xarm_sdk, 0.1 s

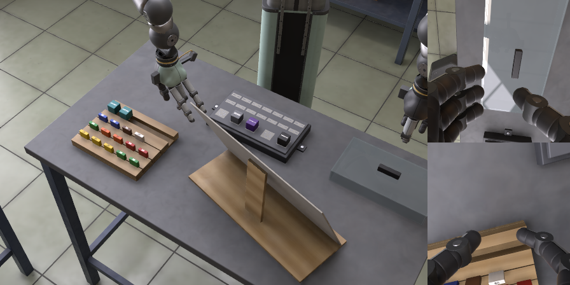R 446 -347 961, 2 3 -100, 62 78 4, 36, tips 0 -28 145, 23 102 129, 0 26 146, -23 102 129. L 587 277 1056, -6 3 -100, 89 -45 -7, 29, tips 0 24 145, 23 -23 147, 0 -23 147, -23 -23 147. Base. Camera 1553 -99 2075, -65 -8 -76, -11 99 -1
right.set_servo_cartesian([446.3, -347.0, 960.5, 177.8, -0.4, 141.6])
right.set_gripper_position(244)
right.move_thumb(0.0, -27.7, 144.8)
right.move_index(23.0, 102.3, 129.1)
right.move_middle(0.0, 26.1, 146.4)
right.move_ring(-23.0, 102.3, 129.1)
left.set_servo_cartesian([587.3, 277.3, 1055.7, -175.9, -0.1, 63.2])
left.set_gripper_position(199)
left.move_thumb(0.0, 24.2, 144.8)
left.move_index(23.0, -22.9, 146.9)
left.move_middle(0.0, -22.9, 146.9)
left.move_ring(-23.0, -22.9, 146.9)
base.move(0.0, 0.0, 0.0)

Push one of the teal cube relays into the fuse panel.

right.set_servo_cartesian([447.2, -372.9, 960.5, 177.8, -0.5, 127.6])
right.set_gripper_position(245)
right.move_thumb(0.0, -28.0, 145.3)
right.move_index(23.0, 102.4, 129.0)
right.move_middle(0.0, 26.5, 146.5)
right.move_ring(-23.0, 102.4, 129.0)
left.set_servo_cartesian([587.4, 277.2, 1055.5, -175.9, -0.1, 63.2])
left.set_gripper_position(201)
left.move_thumb(0.0, 24.6, 144.9)
left.move_index(23.0, -23.3, 147.0)
left.move_middle(0.0, -23.3, 147.0)
left.move_ring(-23.0, -23.3, 147.0)
base.move(0.0, 0.1, 0.0)
